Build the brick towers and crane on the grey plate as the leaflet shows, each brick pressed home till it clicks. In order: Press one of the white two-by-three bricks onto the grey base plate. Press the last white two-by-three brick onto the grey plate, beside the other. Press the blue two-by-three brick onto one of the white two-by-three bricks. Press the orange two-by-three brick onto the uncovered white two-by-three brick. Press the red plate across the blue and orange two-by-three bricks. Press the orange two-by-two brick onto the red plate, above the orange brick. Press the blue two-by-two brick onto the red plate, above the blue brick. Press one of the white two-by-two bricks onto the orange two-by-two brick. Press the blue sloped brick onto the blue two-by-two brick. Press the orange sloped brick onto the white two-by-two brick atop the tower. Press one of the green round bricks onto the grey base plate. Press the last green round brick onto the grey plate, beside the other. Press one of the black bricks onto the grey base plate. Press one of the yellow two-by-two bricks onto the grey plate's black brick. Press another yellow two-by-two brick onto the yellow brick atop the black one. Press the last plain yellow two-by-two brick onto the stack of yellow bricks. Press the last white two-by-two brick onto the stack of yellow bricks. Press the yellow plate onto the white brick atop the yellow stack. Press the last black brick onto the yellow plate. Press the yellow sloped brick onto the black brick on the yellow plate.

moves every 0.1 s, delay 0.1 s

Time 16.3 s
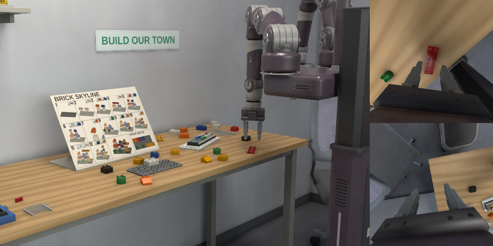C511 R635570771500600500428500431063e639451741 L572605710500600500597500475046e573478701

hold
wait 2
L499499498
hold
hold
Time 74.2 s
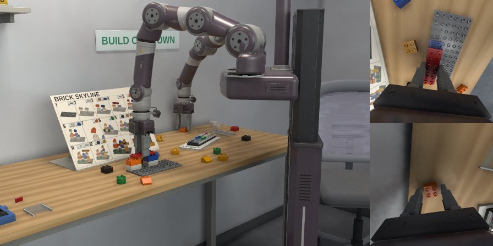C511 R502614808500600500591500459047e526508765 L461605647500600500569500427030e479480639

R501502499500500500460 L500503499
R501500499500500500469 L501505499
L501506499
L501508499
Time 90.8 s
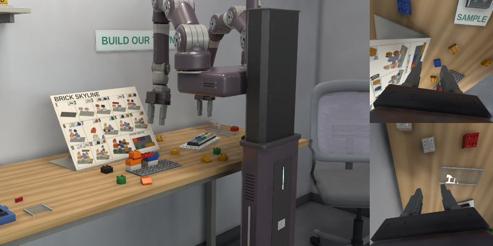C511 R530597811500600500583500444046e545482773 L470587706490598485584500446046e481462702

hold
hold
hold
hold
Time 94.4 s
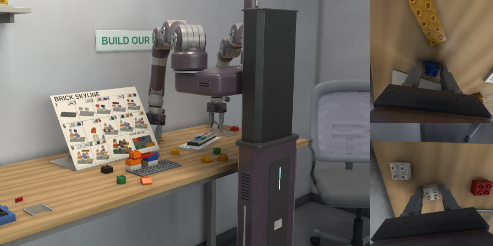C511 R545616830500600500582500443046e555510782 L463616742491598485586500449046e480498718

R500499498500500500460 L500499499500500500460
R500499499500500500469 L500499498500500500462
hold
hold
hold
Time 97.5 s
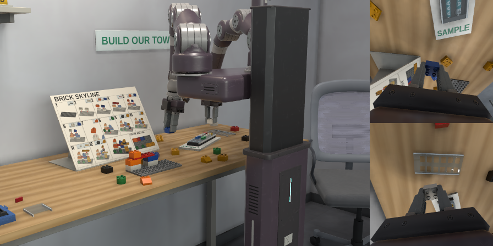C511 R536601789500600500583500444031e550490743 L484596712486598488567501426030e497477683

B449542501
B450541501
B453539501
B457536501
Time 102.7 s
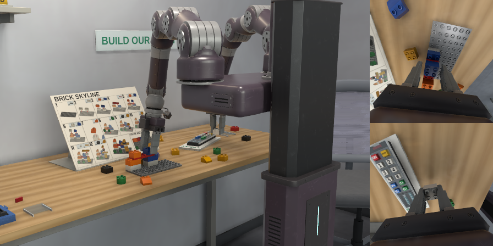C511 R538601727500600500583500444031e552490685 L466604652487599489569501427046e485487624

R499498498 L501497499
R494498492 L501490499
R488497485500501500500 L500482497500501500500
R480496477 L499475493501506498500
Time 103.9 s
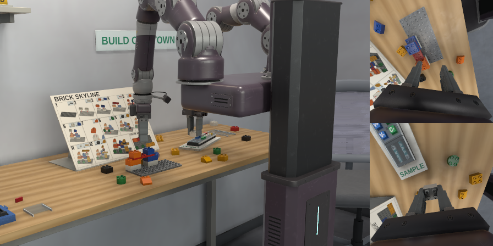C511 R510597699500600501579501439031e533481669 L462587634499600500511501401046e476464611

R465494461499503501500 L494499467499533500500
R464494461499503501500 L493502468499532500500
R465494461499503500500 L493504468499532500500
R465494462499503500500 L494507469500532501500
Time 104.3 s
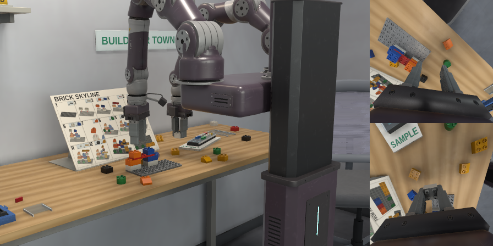C511 R494595682500600500576500435031e523479658 L459587619500600500463500407046e470462605

R464494462499503501500 L494510469500532501500
R465494461500503501500 L494511471500530500500
R465494461 L495512474499526500500
R465494462499502500500 L495512478499522500500
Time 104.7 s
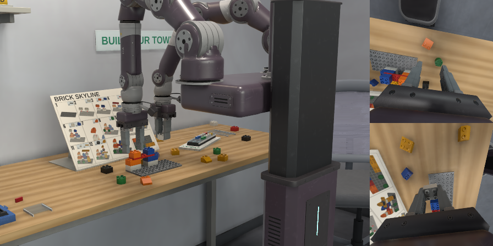C511 R479593666500600501573500432031e515479646 L456591606500600501424500435046e463464600

R466494462499503500500 L496511482500518501500
R467495463499503501500 L498509486500513501500
R469496466499502501500 L499506490499508501500
R474501472 L499502496499504501500
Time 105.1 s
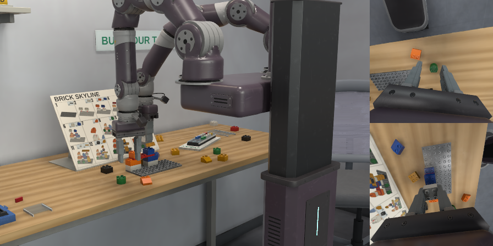C511 R465591652500600501571500429031e508482635 L455596598500600501410501457046e461469593

R481507479500501501500 Le489500508
R490512489 L501499500500500500500
R498512497 Le483498514
R501507500 Le485498513
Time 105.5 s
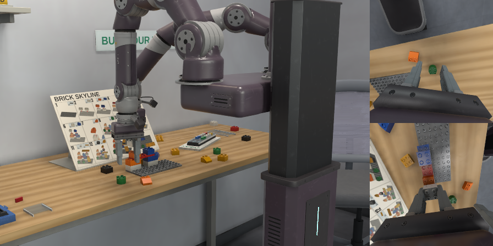C511 R454593641500600501569500428031e504489629 L454597596500600500407500462046e462471591

L502499500e486499513
Le486498513
Le485499513
R501500500 Le485499513
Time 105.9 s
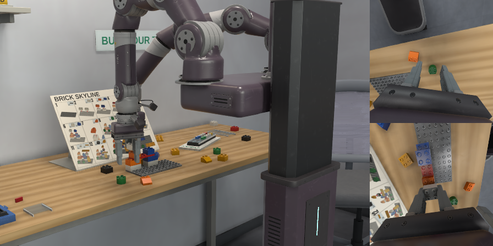C511 R454595641499600500569501428031e504491629 L454597596500600500407500462046e462470591

Le485499513
hold
hold
R503494503500501500500
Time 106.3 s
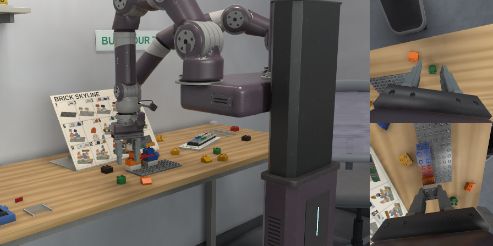C511 R454596641500600500569501428031e504491629 L454597597500600500407500462046e462470591

R504490505
R505493507499502500500
R505499507
R503504504500501500500
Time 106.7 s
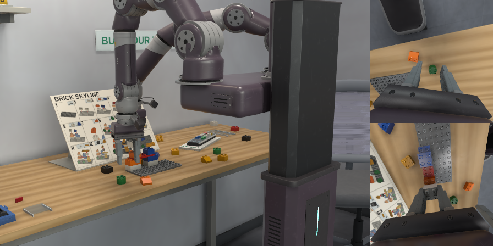C511 R455593643499600500568500427031e504488630 L454597596500600500407500462046e462470591

R502507501
R501504500
hold
hold
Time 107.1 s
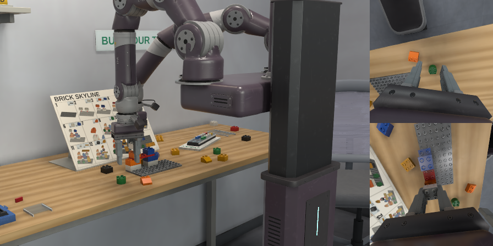C511 R455595644500600500567500426031e504490631 L454597597500600500407500462046e462470591

hold
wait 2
R503499501
hold
hold
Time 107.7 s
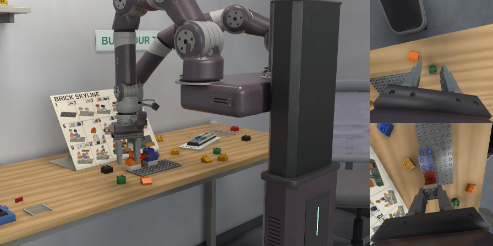C511 R455595644500600500567500426031e504490631 L454597597500600500407500462046e462470591

hold
R501502500501500499500
R502504500501500498500
R502504500
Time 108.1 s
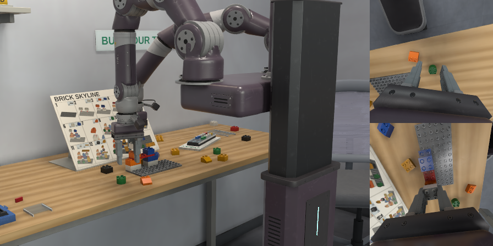C511 R455596644500600500567500426031e504491631 L454597597500600500407500462046e462470591

R500502499
R500502499
R500503499
R501503500
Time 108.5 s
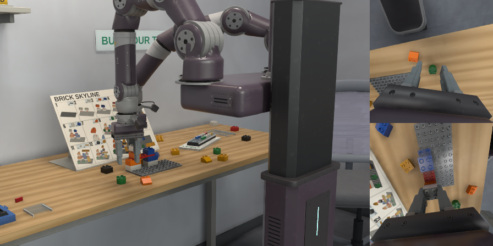C511 R455598644502600501567499426031e504493631 L454597597500600500407500462046e462470591

R502505500
R502505501
R502507501
R502507500
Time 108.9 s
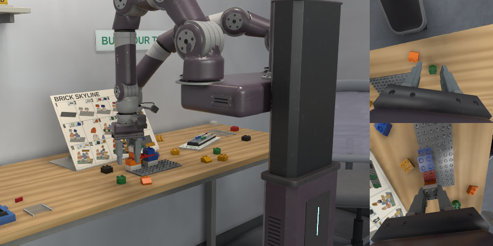C511 R455598644501600501567500426031e503494631 L454597596500600501407500462046e461471591

R502507500
R502504500
R502501500
hold
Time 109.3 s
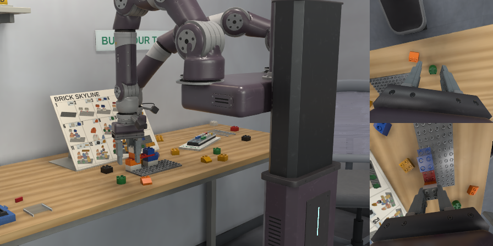C511 R455599644501600501567500426031e503494631 L454597596500600500407500462046e461471591

R502500500
hold
hold
R502500500500500500516
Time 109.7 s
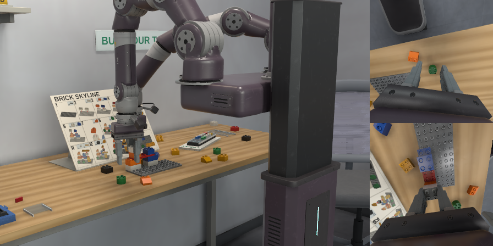C511 R455599644501600501567500426031e504494631 L454597597500600500407500462046e462470591

hold
hold
hold
R501494500 L504501501
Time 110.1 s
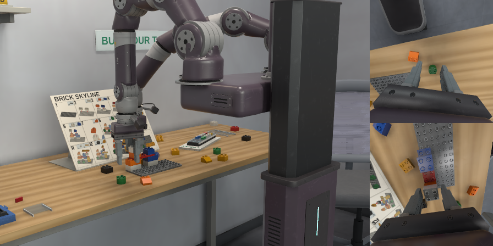C511 R455599644501600501567500426047e504494631 L454597597500600500407500462046e462470591

R501487500 L508503504
R504481506500498500500 L514506507
R507478517500495500500 L519510509
R509481528500491500500 L520511511
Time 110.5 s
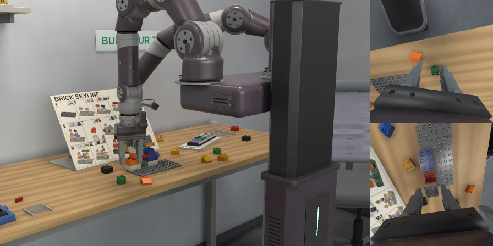C511 R455594645501600501568500427047e504490631 L457599598500600500408500462046e464472593

R512487536500487500500 L519510510
R513494540500484500500 L516508508
R512502539500483500500 L512505505
R511510536500482500500 L507503502
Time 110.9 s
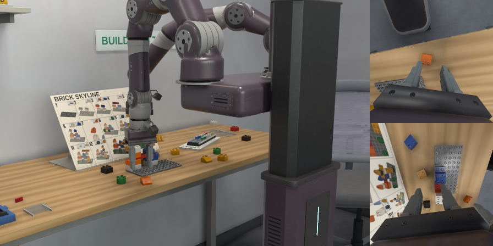C511 R459589657501600500579500438047e508485640 L464603602500600500407500462046e471477596

R511515534500482500500 L504501500
R510517532501483501500
R510519530501485501500
R509519528500486501500
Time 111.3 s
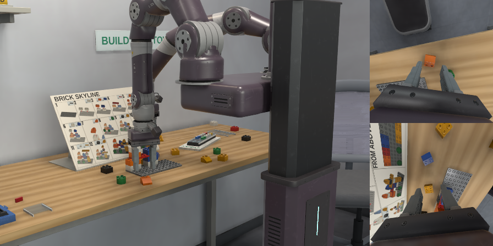C511 R465595675501600500594499465047e510492649 L466605603500600500408500462046e472478597

R508518524500488501500
R507515519501491500500
R504510513501494500500
R503506507501497501500
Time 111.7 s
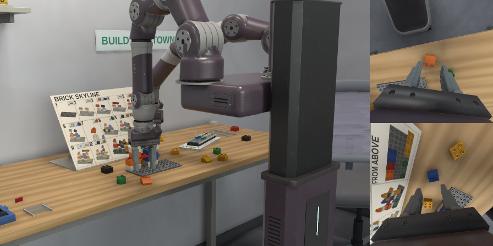C511 R468603686500600499598499482047e513501656 L466605603500600500408500462046e472478597

R502502503501499501500
hold
R501499499500500500500
hold
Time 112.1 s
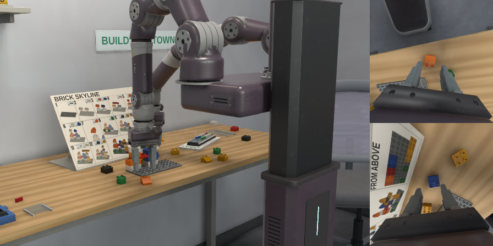C511 R469605688500600500599500485047e513504657 L466605603500600500407500462046e472478597

hold
hold
R500499499 L501500501
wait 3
R504504502 L502505500
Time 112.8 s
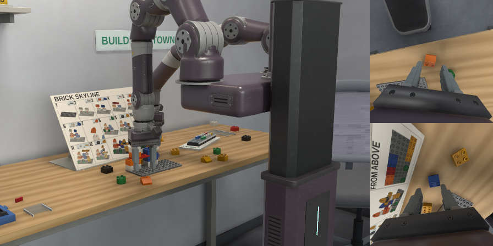C511 R468605687500600500599500485047e513504657 L466605604500600500407500462046e472478597

R507510504 L504512500500499500500e496512510
R508515505 L504516500e494516513
R506518504 L503517500
R503516501 L501515500
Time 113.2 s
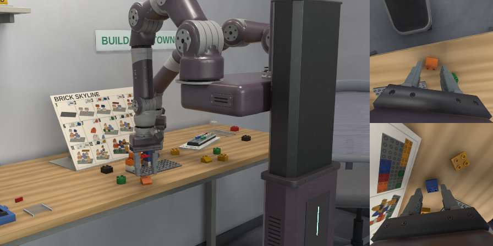C511 R471610689500600500599500485047e514507658 L467611604500600500408500461046e471482600

R502512499 L501512500500499500500
R501509499 L501509499
R501507499 L501506499
hold
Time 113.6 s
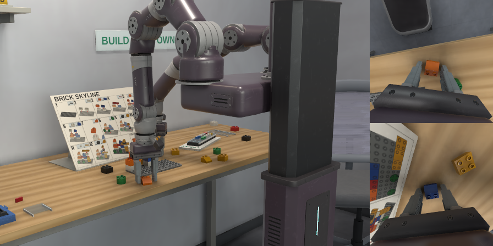C511 R471616689500600500599500485047e515514658 L467616604500600500408500460046e470488602

R501500499 L500500500
R501499499500499500460 L500499500500500500460
R501499500500499500460 L501499499500500500460
R501499500500500500462 L501500499500500500469
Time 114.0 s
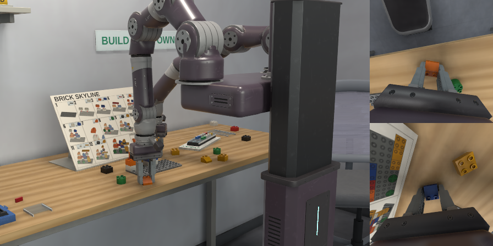C511 R471616689500600500599500486031e515515658 L467616604500600500408500460030e470489602

hold
hold
hold
R501491499
R501482498500501500500
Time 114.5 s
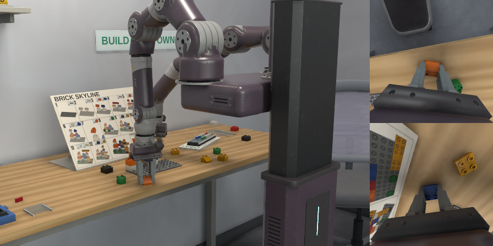C511 R471616689500600500599500486031e515515658 L467617604500600500408500460030e470489602

R500472494500506500500
R499467489500511500500
R499464484500514499500
R499465480499516499500
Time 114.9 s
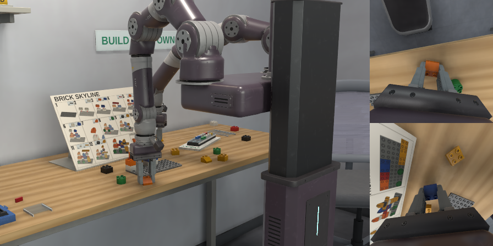C511 R471604686499600501597501475031e514502657 L467617604500600500408500460030e470489602

R499469474499517500500
R498475470499517500500
R497482466499517499500
R497488464499517499500
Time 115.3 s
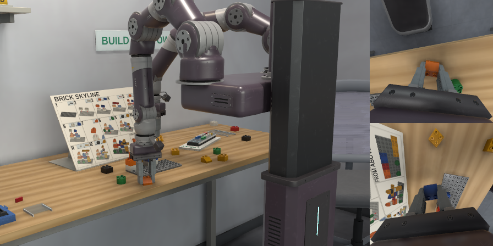C511 R469592675499600500587501451031e513487651 L467617604500600500408500460030e470489602

R497494463499516499500
R497498464499515500500
R498504469500513500500
R499509476500510500500
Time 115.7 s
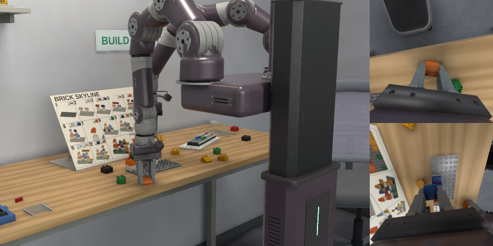C511 R468590660500600500573500432031e511481642 L467617604500600500408500460030e470489602

R500512486499506500500
R500512495499503500500
R501507500
hold
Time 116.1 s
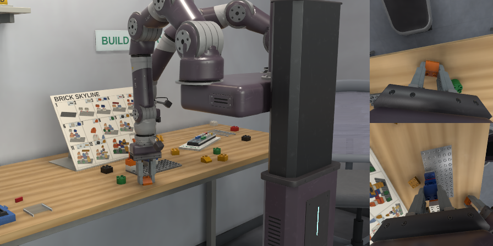C511 R467595654501600499568499426031e509484639 L467617604500600500408500460030e470489602

hold
hold
R502502500501500499500
R502504500
R501503499501500499500
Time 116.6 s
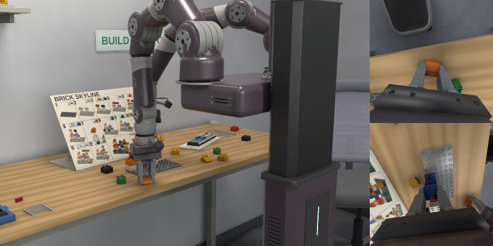C511 R467596655501600500567499426031e508485639 L467617604500600500408500460030e470489602

R500502499
R500502499
R500503499
R500503499
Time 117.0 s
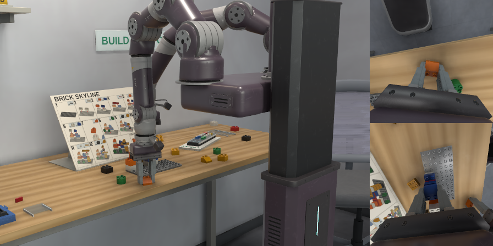C511 R467597654502600501567499426031e508487638 L467617604500600500408500460030e470489602

R501503500
R501505500
R501506500
R501507500
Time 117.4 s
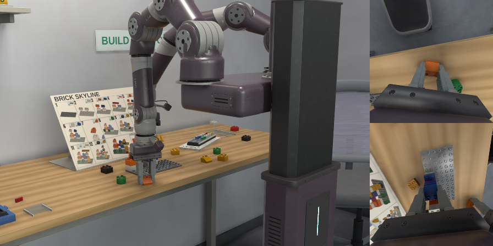C511 R467598654502600501568499426031e508488638 L467617604500600500408500460030e470489602

R501507500
R502504499
R502501499
R502500500
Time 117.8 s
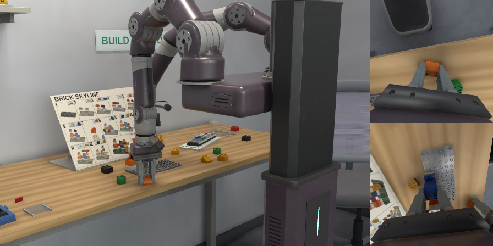C511 R467599654501600501568500426031e508488638 L468617604500600500408500460030e470489602

hold
hold
R501502499
R500504499499499499500
